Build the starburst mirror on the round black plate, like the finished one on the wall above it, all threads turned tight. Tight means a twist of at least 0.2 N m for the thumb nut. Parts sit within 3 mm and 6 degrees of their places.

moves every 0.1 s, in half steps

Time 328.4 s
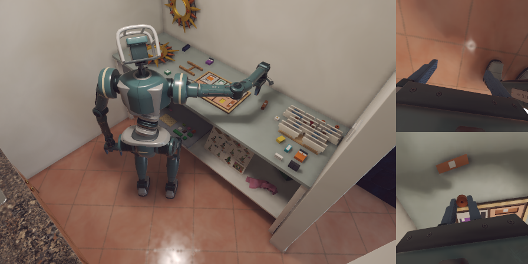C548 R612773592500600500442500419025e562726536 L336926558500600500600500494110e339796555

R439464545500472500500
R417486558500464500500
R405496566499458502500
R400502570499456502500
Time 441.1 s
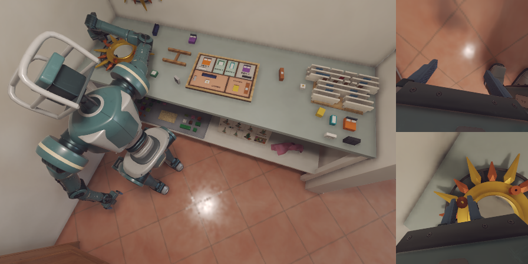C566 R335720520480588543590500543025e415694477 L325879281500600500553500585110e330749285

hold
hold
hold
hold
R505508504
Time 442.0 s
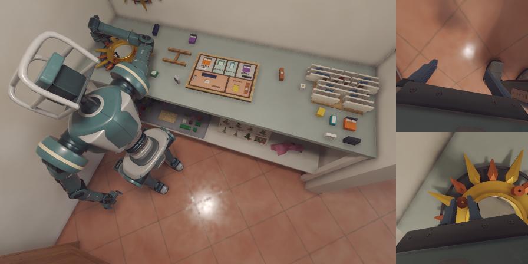C566 R337727522481588542590499543025e417696477 L325879281500600500553500585110e330749285

R503534501
R500518500
hold
hold
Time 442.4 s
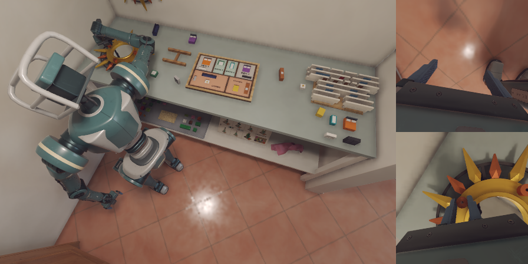C566 R337732522481588542590499543025e418698476 L325878281500600500553500585110e330749285

hold
hold
R500498500
R502498499
R502498499
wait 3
R500502500
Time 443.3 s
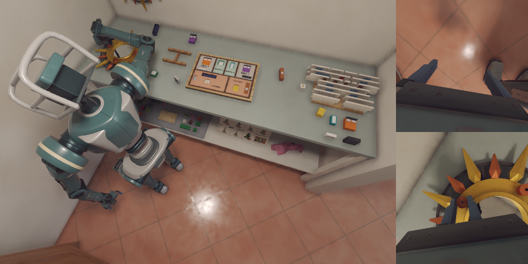C566 R337732522481588542590499543025e418697476 L325878281500600500553500585110e330749285

hold
R500502500
R498502501
R498504501
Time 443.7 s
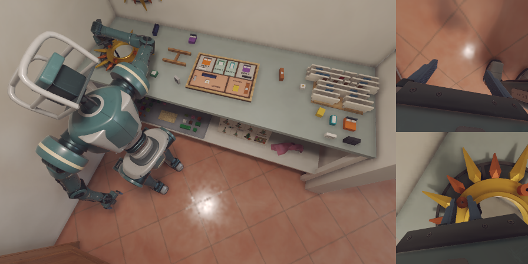C566 R337732522481588542590499543025e418698476 L325878281500600500553500585110e330749285

R500504500
R500504500
R500502500
hold
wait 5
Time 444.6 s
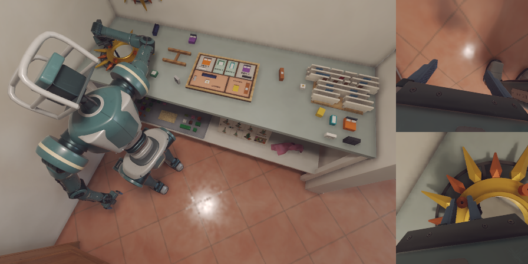C566 R337733522481588542590499543025e418698476 L325879281500600500553500585110e330749285

R500500500500500500510
R502500499500500500508
hold
hold
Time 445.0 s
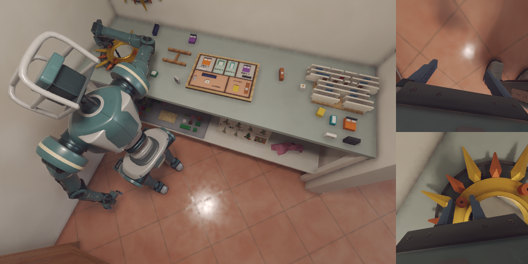C566 R338733522481588542590499543035e418698476 L325878281500600500553500585110e330749285

hold
R500500500494498497500
R501502502484494490500
R500502500467490481500
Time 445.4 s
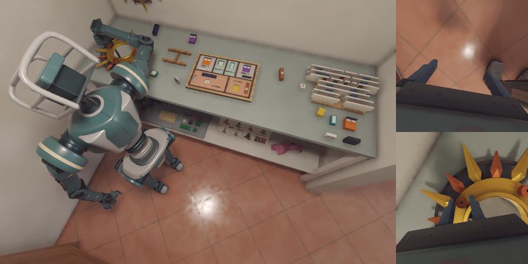C566 R338733522484592535589498546033e416697476 L325878281500600500553500585110e330749285

R502502499454484472500
R502500495451482471500
R502500495459484478500
R503500496475490486481
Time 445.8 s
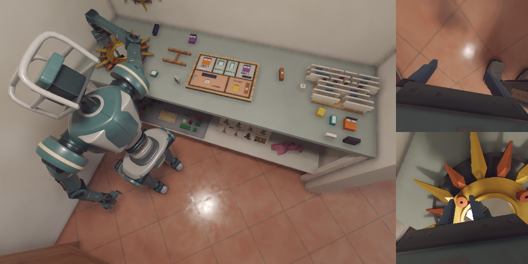C566 R338733521498600502583500556033e399693476 L325879281500600500553500585110e330749285

hold
hold
R504500503500502500500
hold
